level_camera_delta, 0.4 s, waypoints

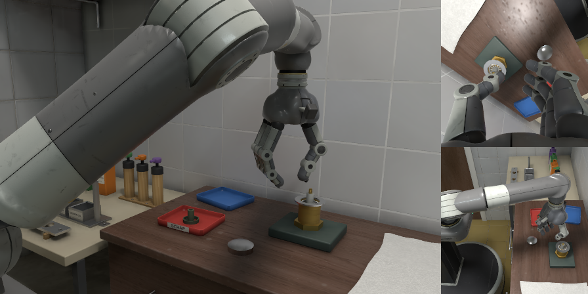R 145 214 780, 1 100 0, -99 1 -17, 40, tips 0 -33 176, 30 31 178, 0 31 178, -30 31 178. Base. Camera 369, 0 20 98, 100 -1 0

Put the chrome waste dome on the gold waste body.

R419533463500501501524t500488500i500512500m500511500r500512500 B500500500
